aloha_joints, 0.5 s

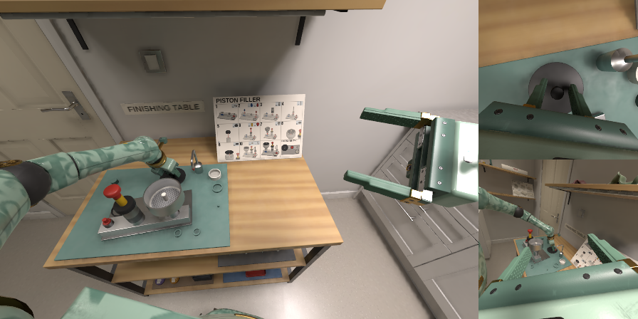R joints 22 48 -1 136 -90 60 -64, 377 -134 445, 30 95 -7, 89 -25 39, 110. L joints 63 52 -83 69 88 -56 -152, 556 402 36, 31 -4 -95, -14 -99 0, 43. Torso joints 388. Base. Camera 129 16 627, 69 14 -71, 20 -98 0
[1.102, 0.901, -1.457, 1.205, 1.543, -0.982, -2.648, 0.39, 0.387, 0.843, -0.019, 2.374, -1.564, 1.044, -1.122, 1.00, 0.388, 0.000, 0.000, 0.000]

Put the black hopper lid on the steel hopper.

[1.101, 0.898, -1.456, 1.199, 1.544, -0.982, -2.653, 0.01, 0.388, 0.842, -0.019, 2.374, -1.565, 1.044, -1.122, 1.00, 0.388, 0.000, 0.000, 0.000]
